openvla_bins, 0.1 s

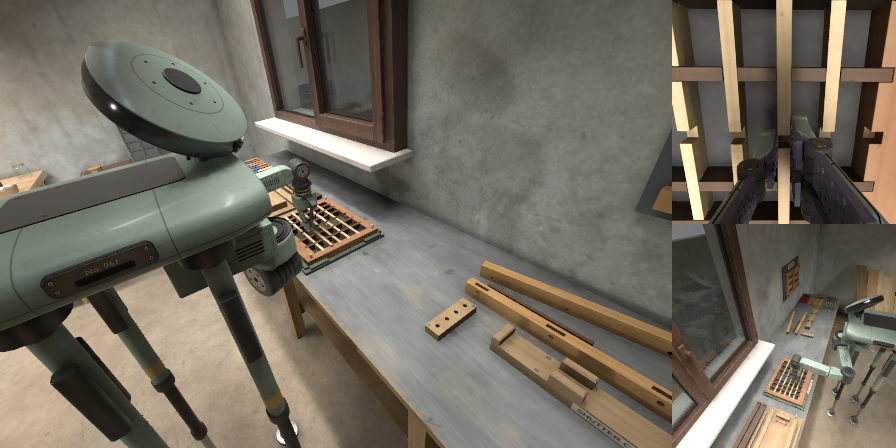R -108 7 1232, 12 85 51, -83 37 -42, 9. Base. Camera 672, -12 -85 -52

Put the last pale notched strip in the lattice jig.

128 130 129 128 128 128 0 128 128 128
